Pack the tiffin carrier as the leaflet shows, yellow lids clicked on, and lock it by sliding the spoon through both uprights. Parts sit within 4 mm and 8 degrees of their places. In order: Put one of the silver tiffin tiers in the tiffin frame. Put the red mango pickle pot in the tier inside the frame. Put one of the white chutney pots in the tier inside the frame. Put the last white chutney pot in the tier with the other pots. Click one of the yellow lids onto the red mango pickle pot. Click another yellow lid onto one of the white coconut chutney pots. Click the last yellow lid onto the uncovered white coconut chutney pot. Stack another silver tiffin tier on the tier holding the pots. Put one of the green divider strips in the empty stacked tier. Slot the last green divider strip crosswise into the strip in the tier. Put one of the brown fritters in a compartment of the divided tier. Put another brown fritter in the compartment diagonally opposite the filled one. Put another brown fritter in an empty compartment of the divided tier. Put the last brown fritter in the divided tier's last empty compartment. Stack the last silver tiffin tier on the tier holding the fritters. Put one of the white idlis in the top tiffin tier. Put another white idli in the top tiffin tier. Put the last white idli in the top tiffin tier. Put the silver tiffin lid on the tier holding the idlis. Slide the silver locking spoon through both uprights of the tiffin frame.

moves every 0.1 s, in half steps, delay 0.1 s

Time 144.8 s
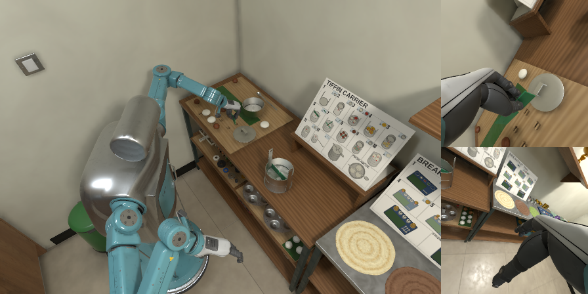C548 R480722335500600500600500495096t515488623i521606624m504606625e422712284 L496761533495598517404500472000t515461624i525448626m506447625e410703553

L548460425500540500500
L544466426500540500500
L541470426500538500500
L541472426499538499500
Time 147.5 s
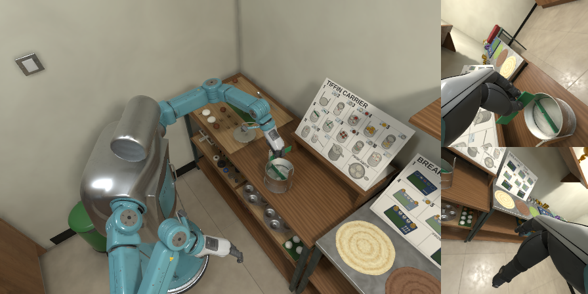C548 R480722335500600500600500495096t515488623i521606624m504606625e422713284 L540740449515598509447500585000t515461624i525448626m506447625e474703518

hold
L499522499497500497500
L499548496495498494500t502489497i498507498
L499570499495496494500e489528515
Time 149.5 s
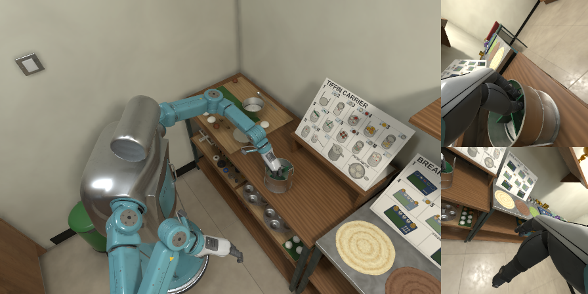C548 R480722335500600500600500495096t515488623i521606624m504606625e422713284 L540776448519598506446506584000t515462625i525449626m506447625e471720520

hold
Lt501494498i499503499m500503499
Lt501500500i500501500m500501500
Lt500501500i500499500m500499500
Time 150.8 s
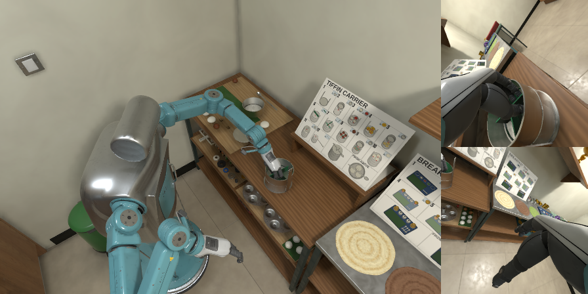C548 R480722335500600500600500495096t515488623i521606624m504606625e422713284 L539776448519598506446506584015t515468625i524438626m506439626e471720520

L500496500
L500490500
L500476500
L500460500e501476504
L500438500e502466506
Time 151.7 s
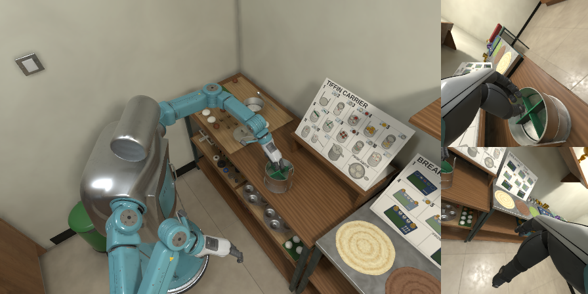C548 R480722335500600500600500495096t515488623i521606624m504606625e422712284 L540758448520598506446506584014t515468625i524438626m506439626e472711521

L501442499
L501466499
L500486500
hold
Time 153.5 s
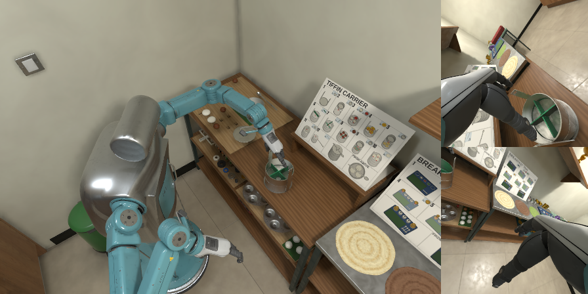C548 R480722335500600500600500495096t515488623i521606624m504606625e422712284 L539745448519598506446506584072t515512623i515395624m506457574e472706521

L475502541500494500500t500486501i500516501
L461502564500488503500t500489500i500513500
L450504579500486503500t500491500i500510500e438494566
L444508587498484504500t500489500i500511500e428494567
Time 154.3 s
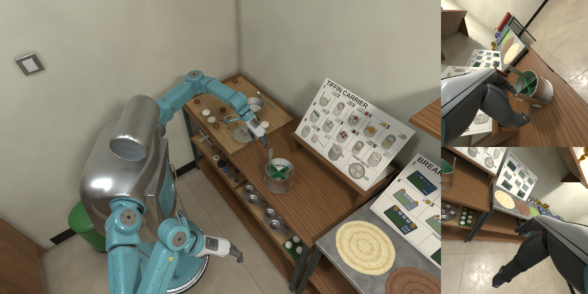C548 R480722335500600500600500495096t515488623i521606624m504606625e422712284 L522747475516598508431505573035t515488625i515419625m506457574e449706542

L444512590498476507500
L444512590497476505500i500504500
L442514592498476504500i500500499
L441516590498476504500i500499500
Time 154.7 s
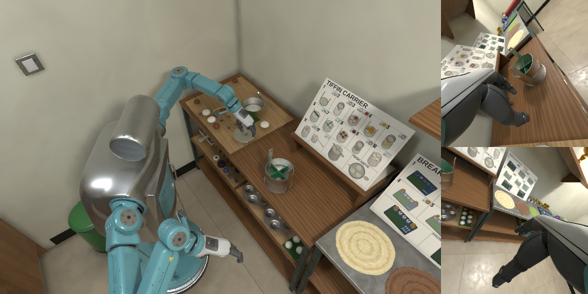C548 R480722335500600500600500495096t515488623i521606624m504606625e422712284 L509749495511599508420504560032t515486625i515422626m506457574e429705551

L442516589497476505500e404492510
L444516590497474505500e406494503
L444518590497474505500e411496496
L442518589497474505500
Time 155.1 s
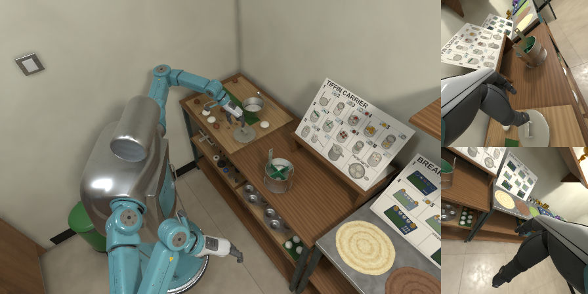C548 R480722335500600500600500495096t515488623i521606624m504606625e422712284 L497753514506599508410502544032t515486625i515421625m506457574e408703553

L442520589497474505500
L444520590496474504500
L442520592496474504500
L442520592497474503500
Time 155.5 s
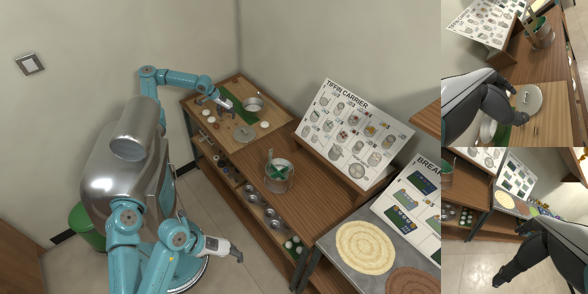C548 R480722335500600500600500495096t515488623i521606624m504606625e422712284 L485757533502600505403501526032t515486625i515421625m506457574e390701550

L444522590497474503500e447500480
L444522590496474504500e457504482
L444522590496474504500e460504482
L442524589497474503500e467506484
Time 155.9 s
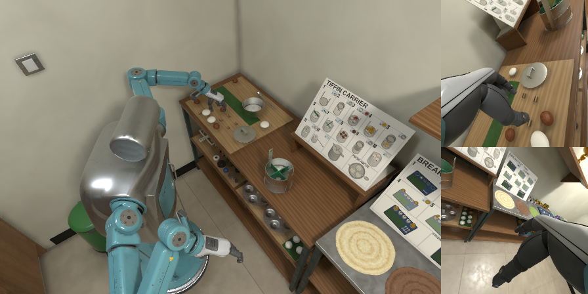C548 R480722335500600500600500495096t515488623i521606624m504606625e422712284 L472761552499600502400499507032t515486625i515421625m506457574e379700546

L442526589496476501500
L442526589496476501500
L442526589497476503500
L445526589497478503500
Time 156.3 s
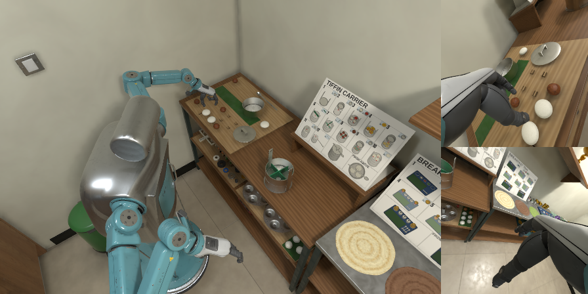C548 R480722335500600500600500495096t515488623i521606624m504606625e422712284 L461766569498600499400498491032t515486625i515421625m506457574e373702543

L444528590496480501500
L442530589497480500500
L444530587499482501500
L446530583499484501500
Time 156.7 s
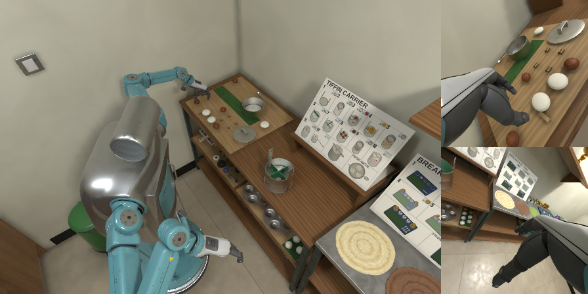C548 R480722335500600500600500495096t515488623i521606624m504606625e422712284 L447773591498600495404496473032t515486625i515421626m506457574e373706543

L449530578499484501500
L459524563499488501500
L472516544500492500500
L486508523500496500500
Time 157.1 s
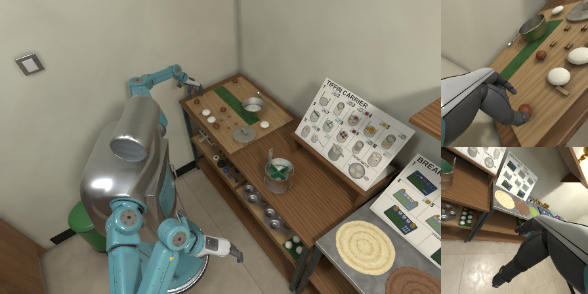C548 R480722335500600500600500495096t515488623i521606624m504606625e422712284 L437779607498600492407495463032t515486625i515421625m506457574e378712545

hold
hold
hold
L504520496501500501500
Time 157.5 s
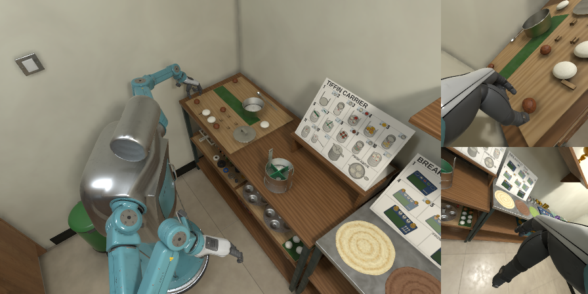C548 R480722335500600500600500495096t515488623i521606624m504606625e422712284 L435780609498600492408495462032t515486625i515421626m506457574e380714546

L506536492
L506540492
L503536495
L501530499
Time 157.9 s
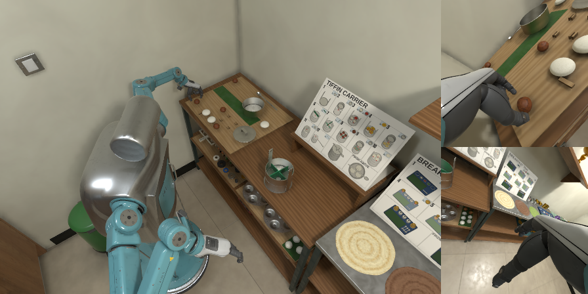C548 R480722335500600500600500495096t515488623i521606624m504606625e422712284 L436786608497600493408495461032t515486625i515421626m506457574e380716546

L501524499
L500514500
hold
hold
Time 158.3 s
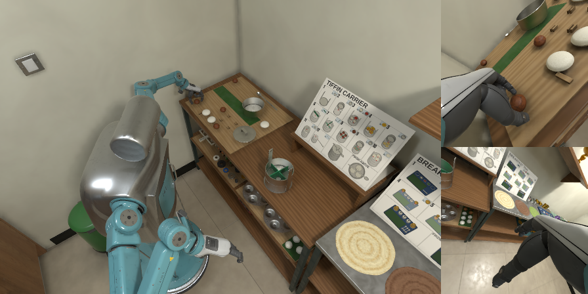C548 R480722335500600500600500495096t515488623i521606624m504606625e422712284 L436791608498600493408495461032t515486625i515421626m506457574e382719546

hold
Lt500494500i500506500
Lt500489500i500511500
Lt500488500i500512500
Lt500488500i500513500
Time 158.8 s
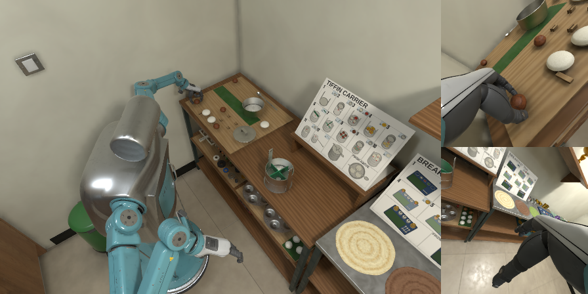C548 R480722335500600500600500495096t515488623i521606624m504606625e422712284 L436791608498600493408495461021t515479625i515428626m506457574e382719546

Lt500499499i500503499
Lt500496498i501506498m500499498
L500494500i501505498m500500497
L500482500t501492499i501507499m500500497
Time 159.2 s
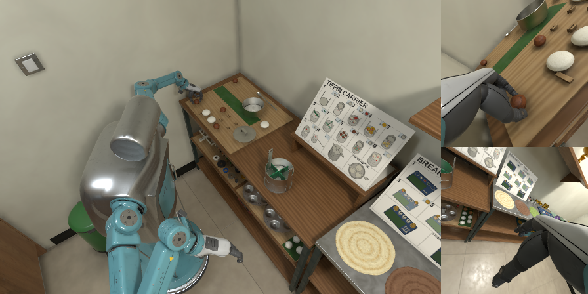C548 R480722335500600500600500495096t515488623i521606624m504606625e422712284 L436791608498600493408495461019t515478624i515431625m506456573e382719546

L508464491500498500500m500500497
L523446477500496500500
L539438460500492500500m500500497
L554440444500488500500
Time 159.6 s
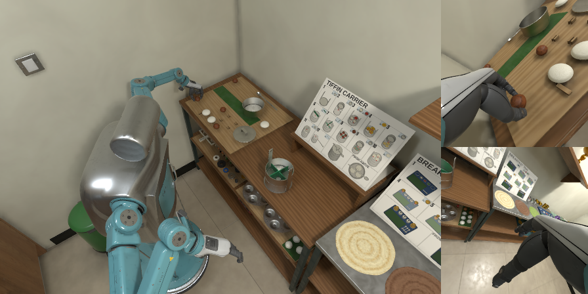C548 R480722335500600500600500495096t515488623i521606624m504606625e422712284 L439782605498600493409495459017t515476625i516432626m506456569e379714545

L568446432500484500500
L572454425499482501500m500499498e503434500
L574460421499480499500e513442502
L575462422499478499500e520452504
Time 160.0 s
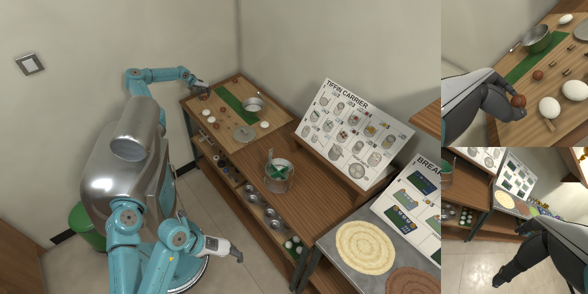C548 R480722335500600500600500495096t515488623i521606624m504606625e422712284 L453771590497600493414494449016t515476625i516432626m506456567e376699545

L577466421499476499500e529470509
L577468421499474499500e536490513
L575470422499474499500e542504517
L575470422499474499500e553514520
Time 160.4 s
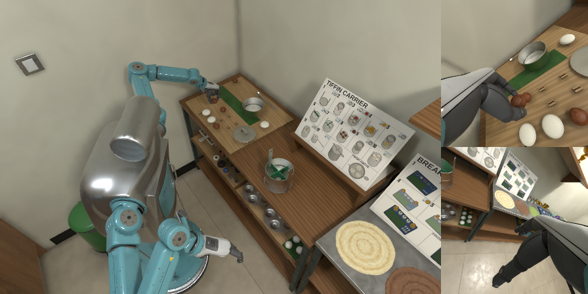C548 R480722335500600500600500495096t515488623i521606624m504606625e422712284 L470764573499600493424495435016t515475625i516433626m506455566e382692546

L577472421499474499500e568518522
L578472422500474500500e582526523
L577474421500474500500
L577474421500474500500
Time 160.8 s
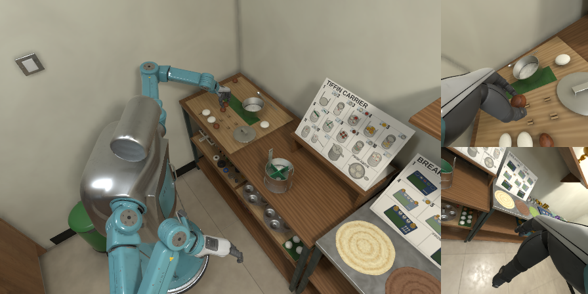C548 R480722335500600500600500495096t515488623i521606624m504606625e422712284 L486758556501600493438495422016t515475625i516433626m506455566e395696551

L577476421500474500500
L577476421500476500500
L578476420500476500500
L577476418500476500500
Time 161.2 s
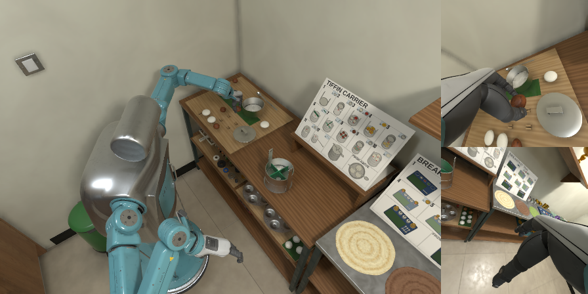C548 R480722335500600500600500495096t515488623i521606624m504606625e422713284 L503752539503600493453495412016t515475625i516433626m506455566e419704552

L576478419500478500500
L577478421500480500500e622512445
L577478421500482500500
L574478421500484500500e602494431
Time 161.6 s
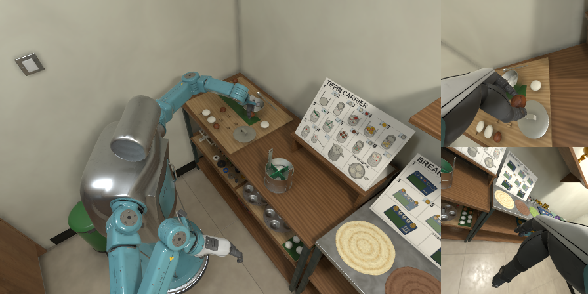C548 R480722335500600500600500495096t515488623i521606624m504606625e422713284 L519747522504600493469494405016t515475625i516433626m506455566e446709544

L562484431500486500500e582482435
L548486449501490499500e557474450
L530492471e533480468
L513496488e512490487
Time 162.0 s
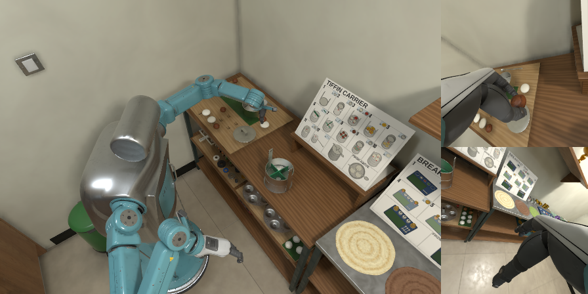C548 R480722335500600500600500495096t515488623i521606624m504606625e422712284 L532744509504600494477495403016t515475625i516433626m506455566e464706530

hold
hold
hold
L500500500 B502497500
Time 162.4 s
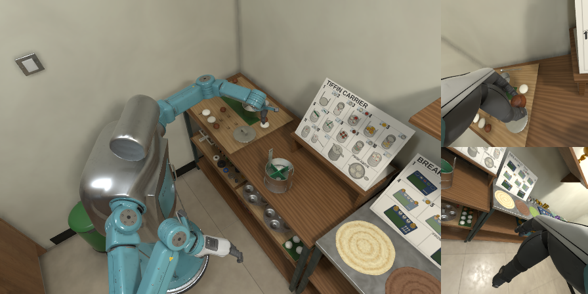C548 R480722335500600500600500495096t515488623i521606624m504606625e422712284 L532744508505600494477495403016t515475625i516433626m506455566e465705529

L500500500500498500500 B505489500
B510477500
B515466500
B519456500
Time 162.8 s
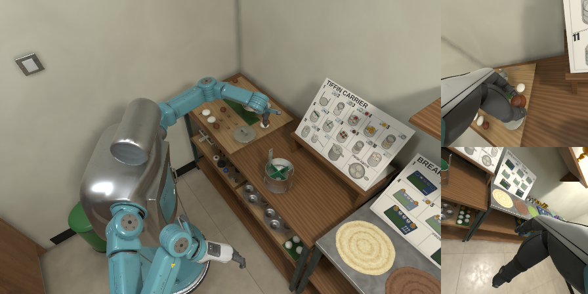C548 R483722329500600500600500495096t515488623i521606624m504606625e424712279 L535744502505600494478495403016t515475625i516433626m506455566e468705524

B522449501
B524444501
B525443500
B525445500
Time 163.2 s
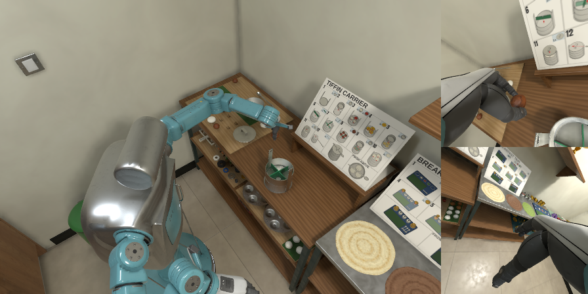C548 R492722305500600500600500495096t515488623i521606624m504606625e432712257 L544744478505600494478495403016t515475625i516433626m506455566e476705502

B523449500
B520455500
B516463500
B511474501
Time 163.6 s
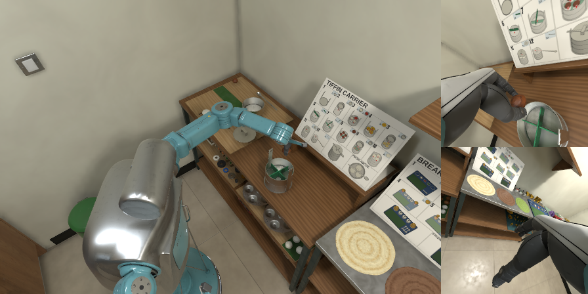C548 R501722282500600500600500495096t515488623i521606624m504606625e441712234 L552744455505600494478495403016t515475625i516433626m506455566e485705478

B506486501
hold
hold
L499500501
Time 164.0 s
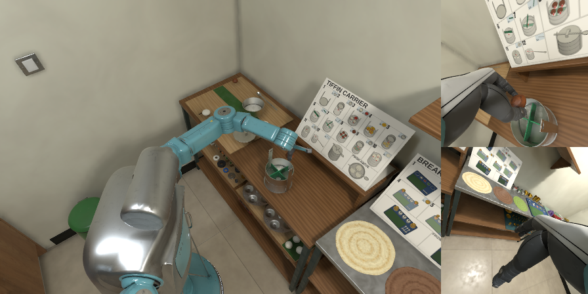C548 R503722277500600500600500495096t515488623i521606624m504606625e444712226 L554744451505600494478495402016t515475625i516433626m506455566e488705471

hold
hold
hold
hold
L501524499e499498501
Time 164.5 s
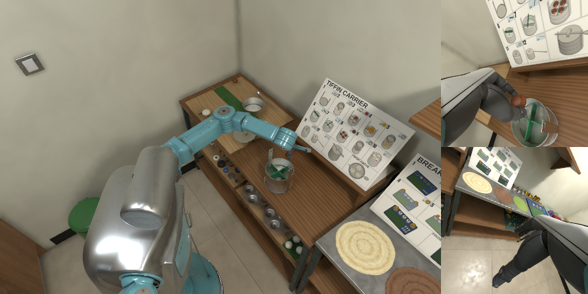C548 R503722278500600500600500495096t515488623i521606624m504606625e444712226 L554744451505600494478495402016t515475625i516433626m506455566e487705471

L503552497e499504501
L503572497
L502580496
L500584497499502499500
